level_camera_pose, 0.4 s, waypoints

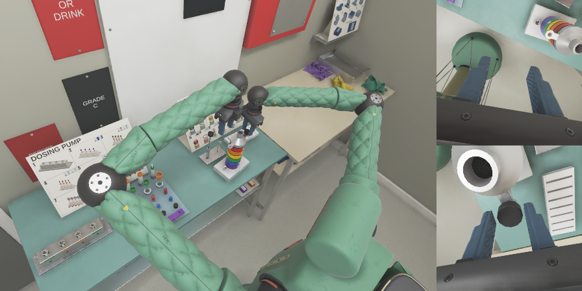R 253 901 904, 0 100 0, -58 0 81, 36. L 117 724 729, 0 100 0, 62 0 78, 46. Base. Camera 1152, 9 75 66, 99 -12 0
R563725476500600500442500581036 L529681432500600500562500578046 B500500500

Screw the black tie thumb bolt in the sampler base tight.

R563725476500600500400500506036
